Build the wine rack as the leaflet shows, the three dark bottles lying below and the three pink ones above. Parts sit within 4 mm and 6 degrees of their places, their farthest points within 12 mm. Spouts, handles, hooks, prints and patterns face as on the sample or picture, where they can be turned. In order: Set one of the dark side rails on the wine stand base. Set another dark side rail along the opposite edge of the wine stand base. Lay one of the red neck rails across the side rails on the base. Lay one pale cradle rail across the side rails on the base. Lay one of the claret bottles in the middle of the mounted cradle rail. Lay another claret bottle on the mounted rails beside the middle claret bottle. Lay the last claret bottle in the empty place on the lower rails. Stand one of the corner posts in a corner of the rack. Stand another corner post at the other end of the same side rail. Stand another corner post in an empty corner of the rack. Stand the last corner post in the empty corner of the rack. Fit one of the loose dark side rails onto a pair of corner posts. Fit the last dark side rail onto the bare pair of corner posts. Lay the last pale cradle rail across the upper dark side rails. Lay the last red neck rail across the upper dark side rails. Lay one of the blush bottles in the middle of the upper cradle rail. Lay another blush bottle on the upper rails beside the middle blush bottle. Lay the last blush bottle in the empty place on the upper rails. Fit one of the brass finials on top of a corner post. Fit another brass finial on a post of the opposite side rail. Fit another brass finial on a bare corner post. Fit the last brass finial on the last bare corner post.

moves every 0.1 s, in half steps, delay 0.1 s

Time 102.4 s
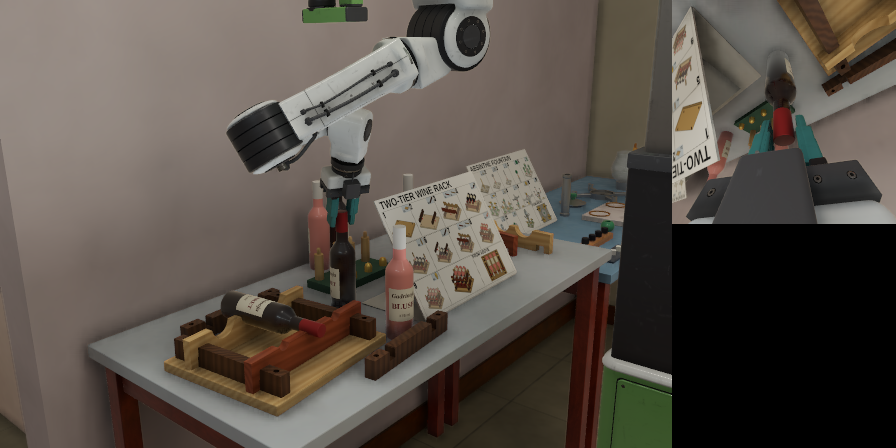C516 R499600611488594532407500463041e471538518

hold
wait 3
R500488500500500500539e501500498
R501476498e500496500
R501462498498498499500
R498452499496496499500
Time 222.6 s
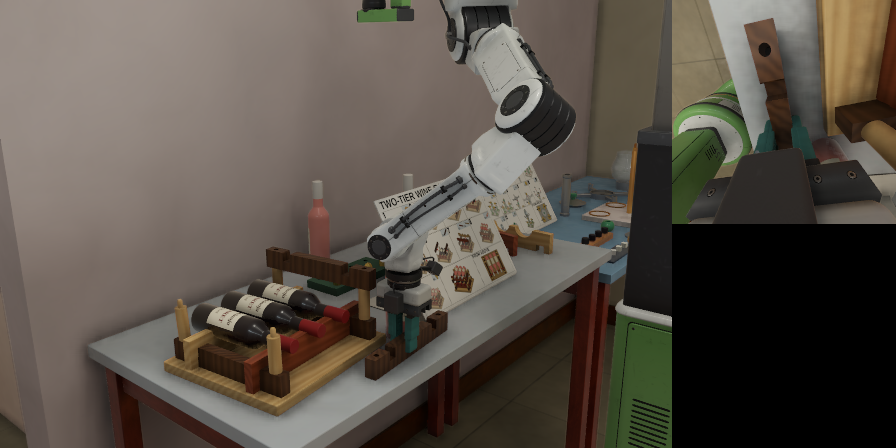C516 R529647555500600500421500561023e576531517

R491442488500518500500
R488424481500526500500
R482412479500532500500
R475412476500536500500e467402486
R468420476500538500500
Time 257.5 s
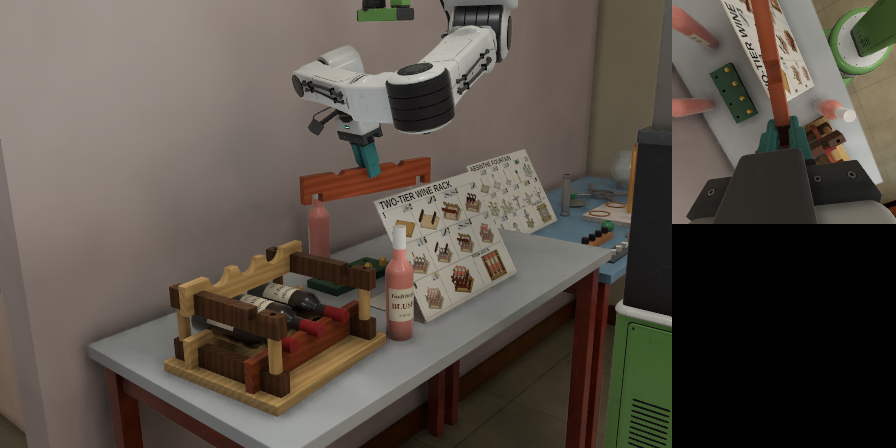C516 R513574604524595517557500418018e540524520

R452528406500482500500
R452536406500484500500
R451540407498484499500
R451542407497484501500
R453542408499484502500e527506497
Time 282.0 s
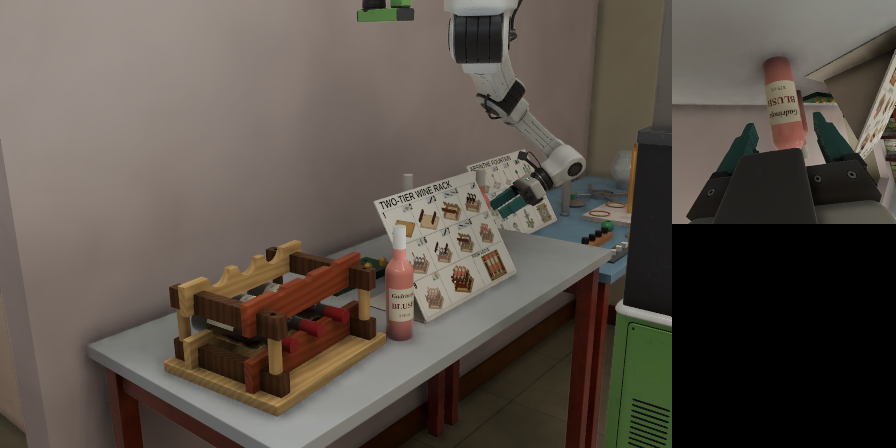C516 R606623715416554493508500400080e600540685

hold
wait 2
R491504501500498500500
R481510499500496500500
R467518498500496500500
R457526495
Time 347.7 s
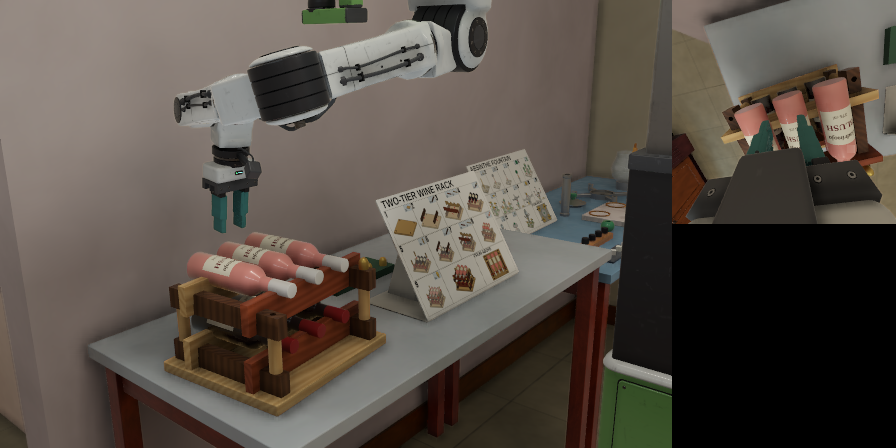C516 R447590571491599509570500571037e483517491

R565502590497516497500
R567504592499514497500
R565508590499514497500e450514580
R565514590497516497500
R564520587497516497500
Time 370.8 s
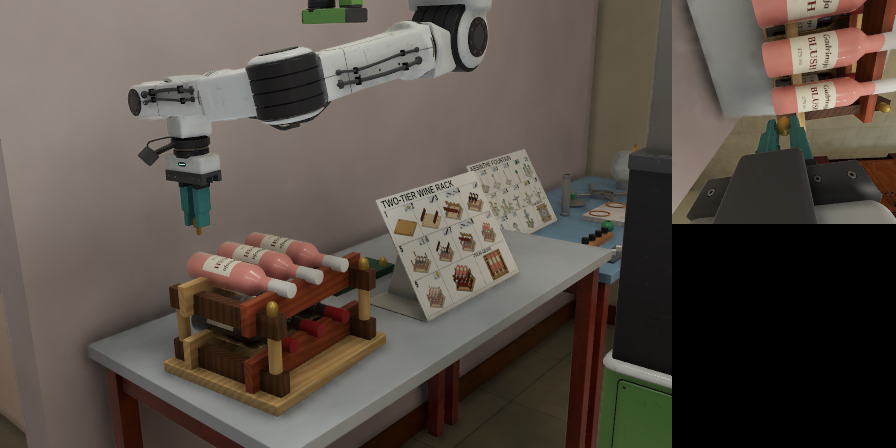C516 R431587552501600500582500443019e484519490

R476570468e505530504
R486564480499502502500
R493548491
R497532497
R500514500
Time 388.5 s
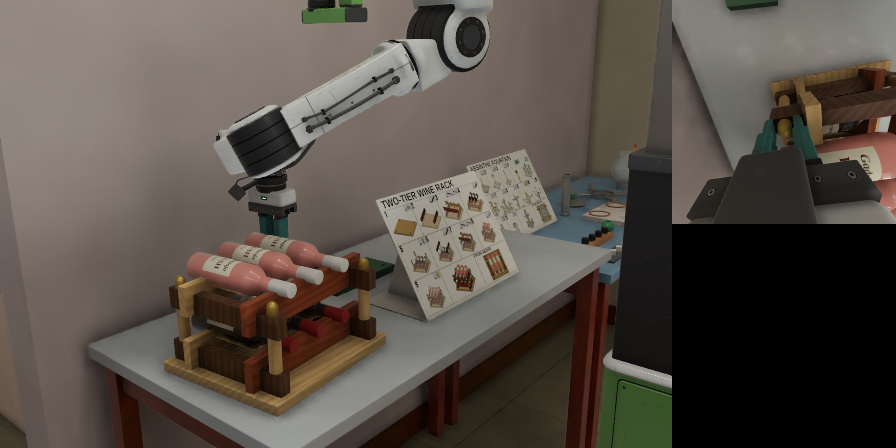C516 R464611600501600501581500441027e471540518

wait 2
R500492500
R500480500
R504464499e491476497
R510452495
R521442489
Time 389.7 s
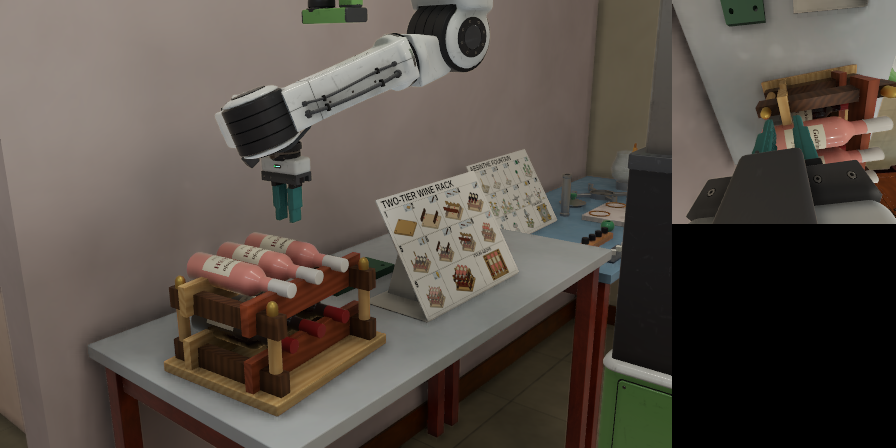C516 R476591594500600502581501441027e472530509

R565468466
R552474474
R537482481
R524488487
R511494493
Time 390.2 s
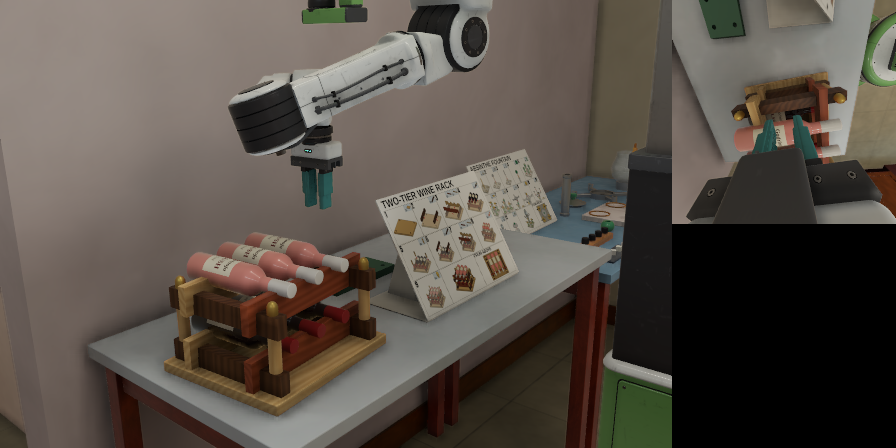C516 R489584586500600502581500441027e475529504

hold
hold
hold
hold
hold
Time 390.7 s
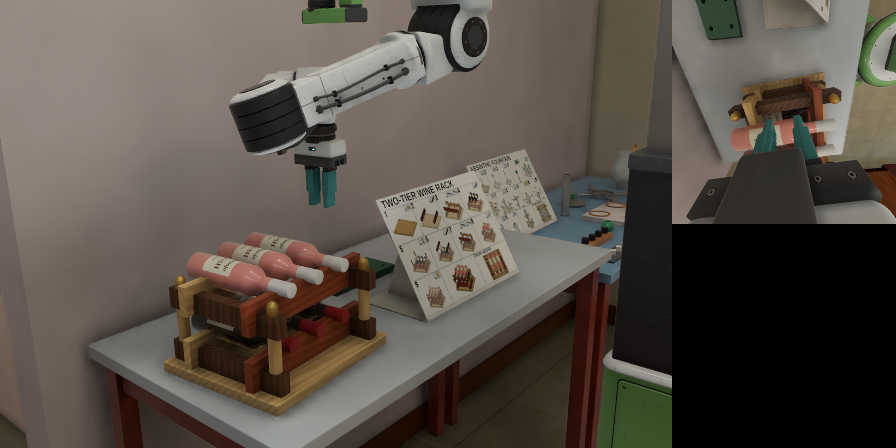C516 R490584586501600501581500441027e475529504

hold
hold
hold
hold
hold
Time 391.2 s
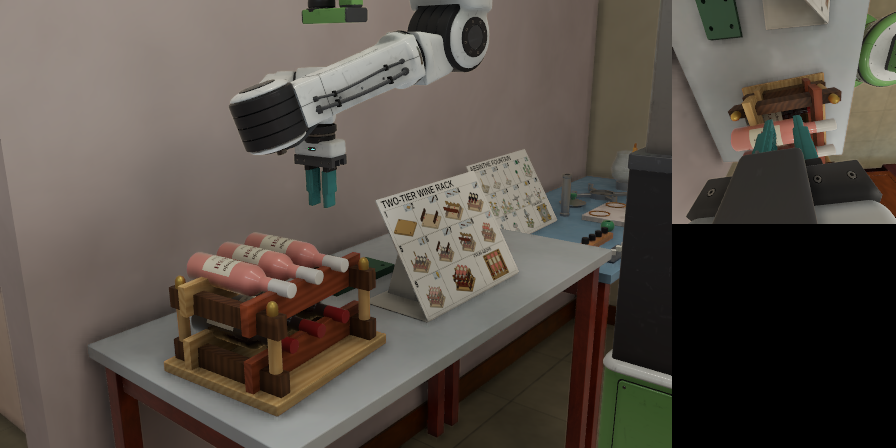C516 R490584586501600501581500441027e475529504

done
